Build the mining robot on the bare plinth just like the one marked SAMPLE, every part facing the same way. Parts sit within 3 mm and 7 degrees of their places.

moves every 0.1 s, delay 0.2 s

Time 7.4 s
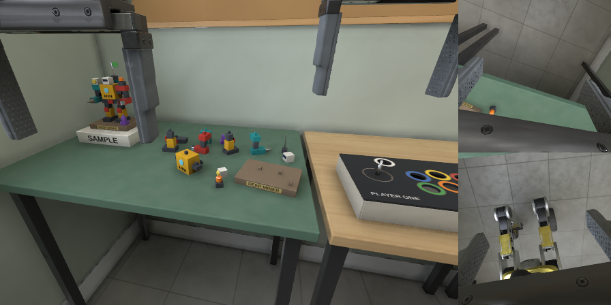C526 R544509309500600500600500492110e587473255 L471517296500600500400500508110e409480264 E504526

hold
B500500505
B500500516
B500500532
R499500500 L499500500 B500500548
B500500560
R499500500 B500500567
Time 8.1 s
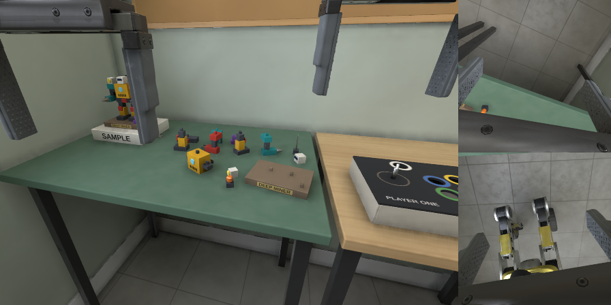C526 R544509309500600500600500492110e587473255 L471517296500600500400500508110e409480264 E504526

R499500500 B500500571
B500500571
B500500567
B500500558
B500500545
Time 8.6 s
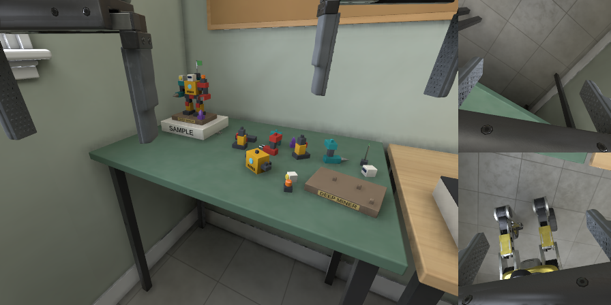C526 R543509309500600500600500492110e587473255 L471517296500600500400500508110e409480264 E504526

R501500500 B500500530
B500500515
R502500500 L501500500 B504500504
B513500499
B525500499
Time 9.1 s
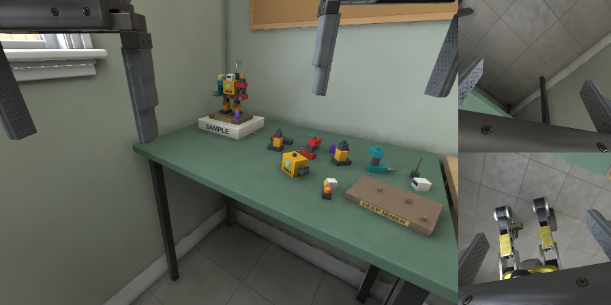C526 R544509309500600500600500492110e587474255 L471517296500600500400500508110e409480264 E504526

B536500500
B546500501
B554500501
B561500501
B565500501
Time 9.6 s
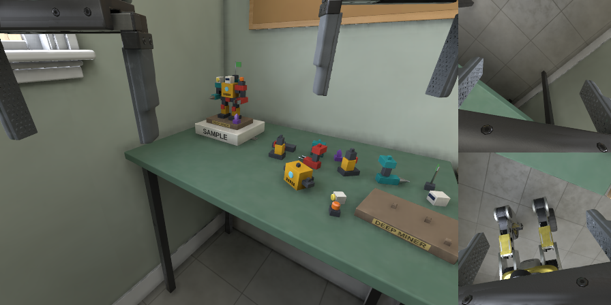C526 R544509309500600500600500492110e587474255 L471517296500600500400500508110e409480264 E504526

B567500501
B567500501
B566500501
B563500501
B558500500
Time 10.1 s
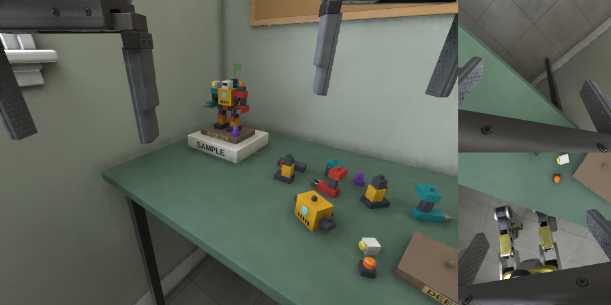C526 R544509309500600500600500492110e587474255 L471517296500600500400500508110e409480264 E504526

B550500500
B542500501
B532500501
B521500500
B509500499
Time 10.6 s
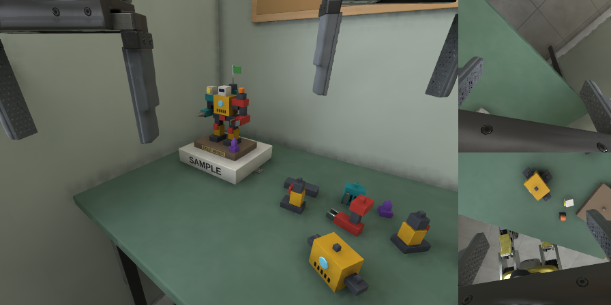C526 R544510309500600500600500492110e587473255 L471517296500600500400500508110e409480264 E504526

B502500495
B499500486
R500500500 B499500474
B500500462
R501500499 L501500500 B501500451
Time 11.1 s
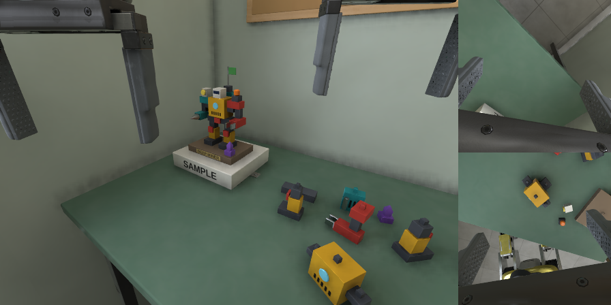C526 R544509309500600500600500492110e587474255 L471517296500600500400500508110e409480264 E504526

B501500441
R501500500 B500500434
B500500428
B500500424
B500500421
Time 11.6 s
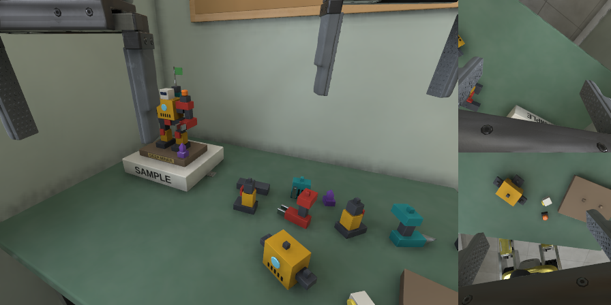C526 R544509309500600500600500492110e588474255 L471517296500600500400500508110e410480264 E504526

B500500421
B500500423
B500500427
B500500432
B500500439
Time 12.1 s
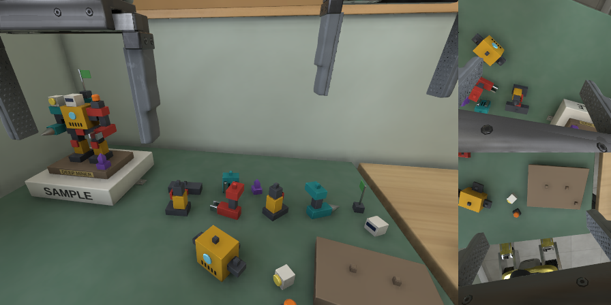C526 R544509309500600500600500492110e588474255 L471517296500600500400500508110e410480264 E504526

B500500448
B500500459
B500500471
R499500500 B500500482
L499500500
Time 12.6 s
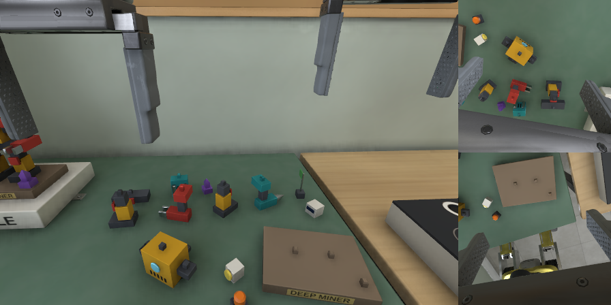C526 R544509309500600500600500492110e588474255 L471517296500600500400500508110e409480264 E504526

hold
hold
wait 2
E501504
E505523
E510549
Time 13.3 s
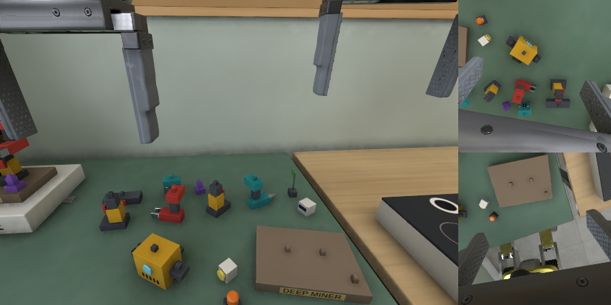C526 R544509309500600500600500492110e588474255 L471517296500600500400500508110e409480264 E504526

E514570
E514570
E510550
hold
hold
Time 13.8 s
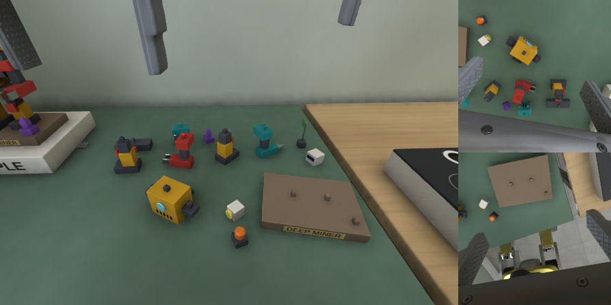C541 R548504309500600500599500487110e589468253 L475511300500600500401500513110e411474272 E507541

hold
hold
hold
hold
R489500509500504500460 L494500511500498500460
R478501519500509500460 L487501524500496500460
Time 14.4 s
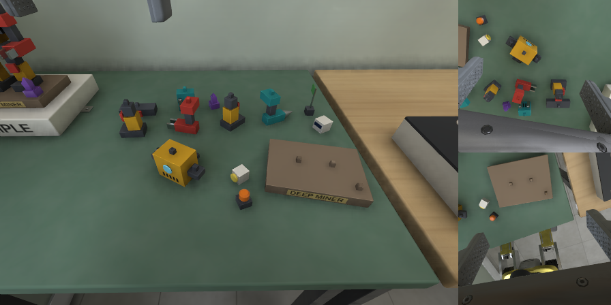C545 R549502310500600500599500486110e589466253 L476509302500600500401500514110e412473273 E508545

R467503528500513500460 L480504536500495500460
R462505533500516500478e457502527 L477507542500494500485e497509510
R459508535500517500500e452506530 L475512546500493500500e497510511
R457513536500517500500e452513531 L474519546500493500500e497512514
R458519536501517500500e454519531 L477528543500493500500e496515514
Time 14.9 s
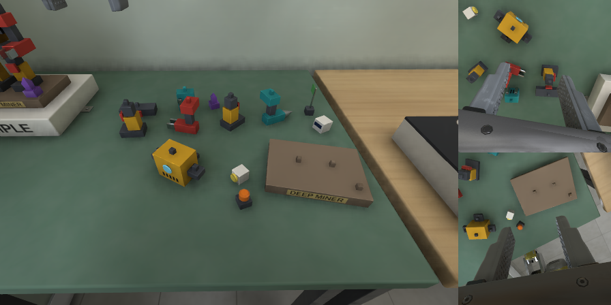C545 R532504324500600500593500463048e570467266 L466512320500600500400500504055e410478279 E508545

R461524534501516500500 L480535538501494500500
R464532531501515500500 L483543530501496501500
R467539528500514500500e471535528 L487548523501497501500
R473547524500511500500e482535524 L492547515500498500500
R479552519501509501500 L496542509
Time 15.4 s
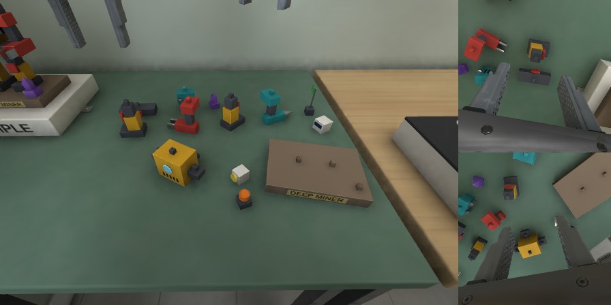C545 R512519341501600500578499438048e549482282 L456532338500600500400499495055e407487286 E508545

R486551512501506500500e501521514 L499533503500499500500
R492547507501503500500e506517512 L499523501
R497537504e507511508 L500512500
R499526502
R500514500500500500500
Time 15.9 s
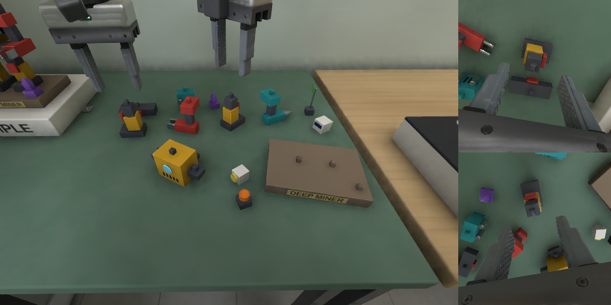C545 R505544347500600500572500430048e548493289 L454548341500600499400500493055e405492288 E508545

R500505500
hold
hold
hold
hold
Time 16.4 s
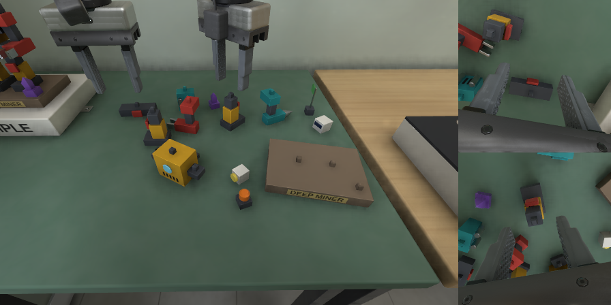C545 R505548347500600500572500430048e549494290 L455548341500600500400500493055e405492288 E508545

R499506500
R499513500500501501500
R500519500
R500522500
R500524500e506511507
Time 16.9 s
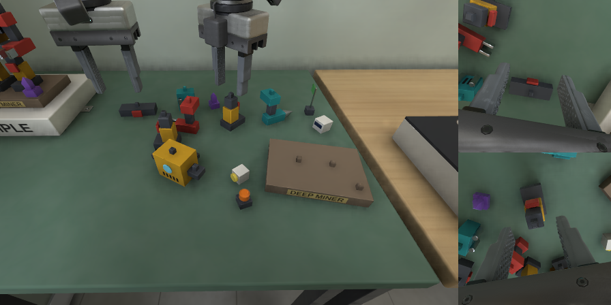C545 R505552347499600500571500430048e550495291 L455548341500600500400500493055e405492288 E508545

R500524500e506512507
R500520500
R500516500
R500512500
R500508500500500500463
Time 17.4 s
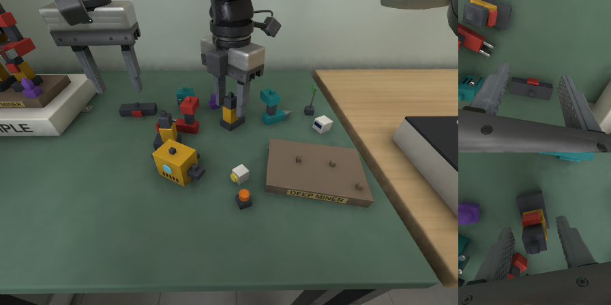C545 R505563347499600500571500430048e552500293 L455548341500600500400500493055e405492288 E508545

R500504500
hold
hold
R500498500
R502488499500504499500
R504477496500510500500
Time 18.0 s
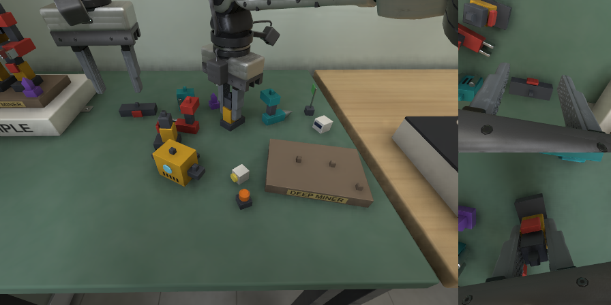C545 R505566347499600500571500430023e552501294 L455548341500600500400500493055e405492288 E508545

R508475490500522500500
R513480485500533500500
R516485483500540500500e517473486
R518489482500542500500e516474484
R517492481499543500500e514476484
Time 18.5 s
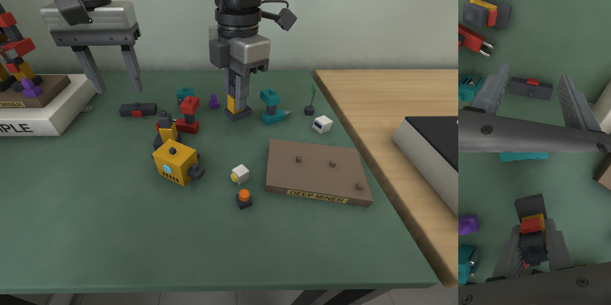C545 R509556343500600500541500409023e558490289 L455548341500600500400500493055e405492288 E508545

R517495481499543500500e514479484 L502499499
R517496482500543500500e518484486 L512494495501502500500
R517497482500543500500e519486486 L524490489501504500500
R517497481500543500500e519488487 L537493483500506500500
R517497481500544500500e520490487 L542500480500507500500
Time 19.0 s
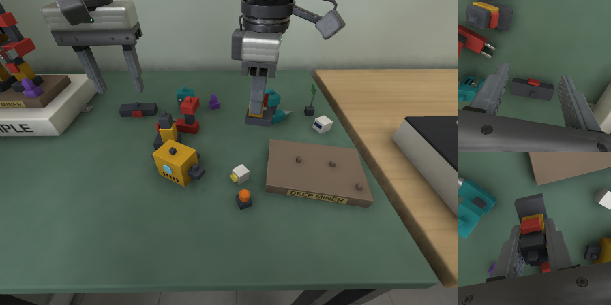C545 R518553333500600500464500407023e567480280 L458546339500600500400500495055e407490289 E508545

R518498482499544500500e519492487 L535507484500506500500
R517499482499543500500e520494488 L522509489500504500500
R516499481500543500500e519494487 L510507495
R516499482500543500500e519494487
R516500483499539500500e519498489
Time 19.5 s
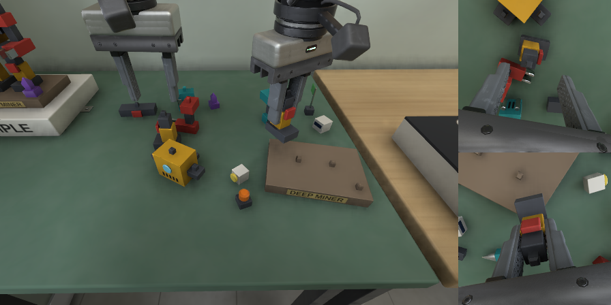C545 R527552323499600500408500460023e578475273 L474548331499600500400499505055e414488292 E508545

R513503486499534500500e515498491 L500500500
R509508490500523500500e510502496
R505510495500512499500e508506503
R502508498
R500503500500501500500
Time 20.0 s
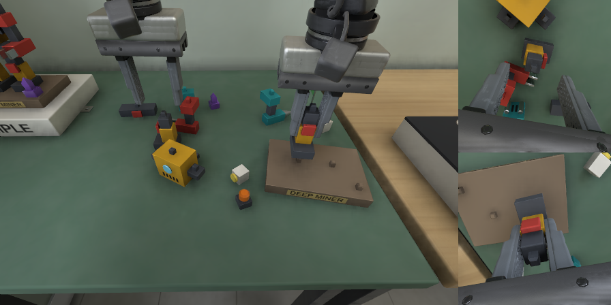C545 R534554316500600500401500517023e585475270 L475548331500600500400500505055e414488292 E508545

hold
hold
R500502500 L499506500
R500504499 L499513501500499499500
R500506499 L499519501
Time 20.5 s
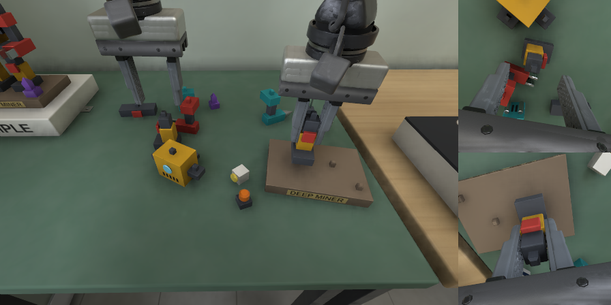C545 R534555315500600500402500519023e585476271 L474549331500600501400500505055e414488292 E508545

R500506500 L500521500500499500500
R500505500 L500522500
R500505500 L500522500
R499505500 L500520500
R499505500 L500517500
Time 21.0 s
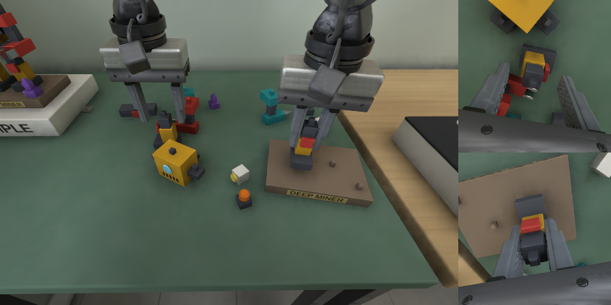C545 R534558315500600500402500519023e585477272 L474560332500600500400500503055e413492295 E508545

R500505500 L500511500
R500504500 L500507500
R500502500
R500501500
L500500500500500500462
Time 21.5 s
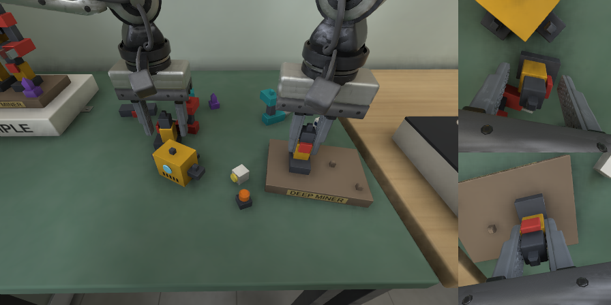C545 R534561315500600500402500519023e585478272 L474565332500600500400500503055e413494296 E508545

hold
hold
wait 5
R500500500500500500510
hold
hold
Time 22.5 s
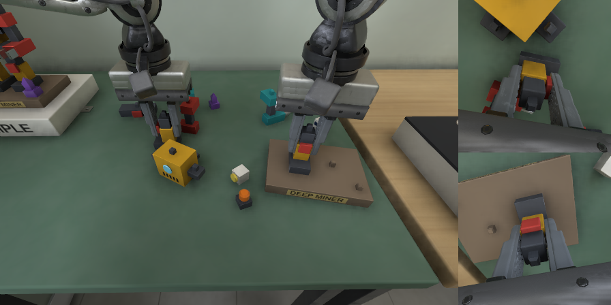C545 R534561315500600500402500519023e585478272 L474565332500600500400500503030e413494296 E508545

hold
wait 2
R500493500
R500479500
R500462500 L500493500
R501449500 L500480500
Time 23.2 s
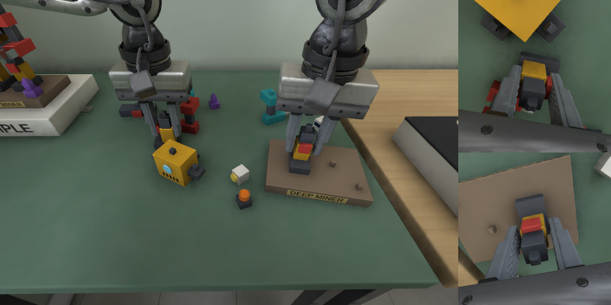C545 R534559315500600500402500519033e586477271 L474565332500600500400500503030e413494296 E508545

R507442499500497500536 L502464499500499500500e502486492
R515442498500492500500 L505452498500497500500e506480490
R525448497500487500500 L512447497500493500500e513478491
R534456496500482500500 L520448495500489500500e520477494
R541464495500479500500 L529456493500485500500e527477496
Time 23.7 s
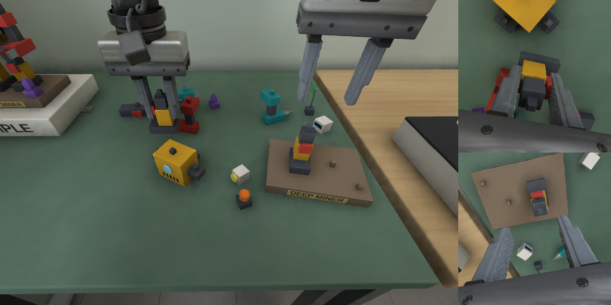C545 R538531315500600501401500511069e590472262 L476549331500600501400500500030e416487292 E508545

R546472495500477499500 L536466490500480500500e533478498
R548479494500475499500 L541478488500477500500e536481499
R549483494500474500500 L544488488500476500500e539484499
R550487494499474500500 L546496488500475500500e541487499
R551491495499474499500 L547499488500474500500e541490498
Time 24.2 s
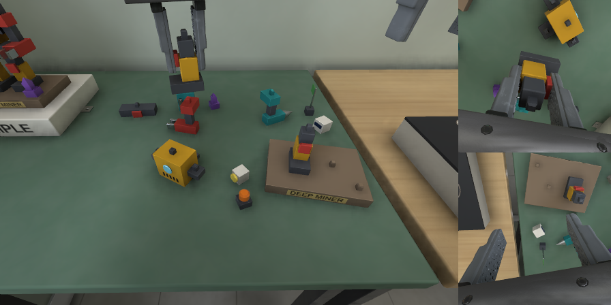C545 R561515312500600501404500471069e604477254 L493530326500600500406500467030e433476291 E508545

R551493495500473499500 L547500488500474499500e542491496
R551495494500473500500 L546500488500474499500
R548497494500474500500 L546500488500474500500
R544499495500476499500 L547500488500474500500
R537499496500481499500e509507491 L546502487500474500500
